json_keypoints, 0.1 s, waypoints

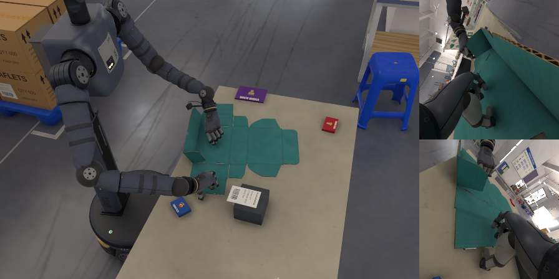R 512 -264 6, 26 12 -96, 43 87 23, 33, tips 15 13 109, 15 80 110, 6 43 74, -10 40 66, -22 39 60. L 508 21 1, 39 -13 -91, 5 99 -13, 24, tips 11 -20 105, 17 -75 108, 6 -43 74, -10 -40 66, -22 -39 60. Base. Camera 734 -1204 1264, -15 69 -71, 99 14 -7
{"right": {"points": [480.9, -279.3, 120.8, 500.5, -287.7, -0.3, 523.6, -241.0, 12.0], "thumb": [15.1, 13.5, 108.7], "index": [15.2, 80.4, 110.3], "middle": [6.3, 43.4, 74.1], "ring": [-9.8, 40.1, 66.0], "little": [-21.7, 38.9, 59.6]}, "left": {"points": [461.0, 37.6, 110.2, 508.9, 43.2, -1.9, 506.9, -0.4, 3.7], "thumb": [10.7, -20.0, 105.4], "index": [16.5, -74.6, 107.8], "middle": [6.0, -43.4, 74.1], "ring": [-10.1, -40.0, 66.0], "little": [-21.6, -39.2, 59.7]}, "base": [0.0, 0.0, 0.000]}

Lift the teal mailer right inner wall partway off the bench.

{"right": {"points": [484.3, -268.6, 115.1, 503.0, -277.4, -6.2, 526.2, -230.4, 5.9], "thumb": [15.4, 13.0, 109.4], "index": [15.4, 80.3, 110.6], "middle": [6.3, 43.4, 74.2], "ring": [-9.9, 40.3, 66.0], "little": [-21.4, 39.0, 59.6]}, "left": {"points": [462.2, 45.2, 89.6, 508.0, 52.0, -24.1, 505.4, 1.3, -16.6], "thumb": [17.9, -10.4, 106.4], "index": [16.4, -75.0, 107.4], "middle": [5.8, -43.4, 74.1], "ring": [-10.3, -40.2, 66.3], "little": [-20.9, -39.2, 58.8]}, "base": [0.0, 0.0, -0.001]}
